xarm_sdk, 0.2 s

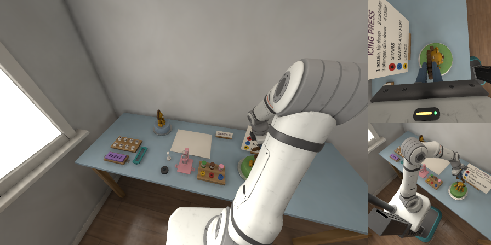R 443 -268 229, -7 -43 -90, -99 16 -1, 12. Base. Camera 8 152 778, 75 2 -66, 3 -100 0
arm.set_servo_cartesian([443.1, -268.1, 228.7, -179.6, -25.7, -99.5])
arm.set_gripper_position(91)
base.move(0.0, 0.0, 0.0)

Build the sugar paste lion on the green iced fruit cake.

arm.set_servo_cartesian([442.9, -270.1, 229.0, -179.6, -26.0, -99.4])
arm.set_gripper_position(83)
base.move(0.2, 0.0, 0.0)
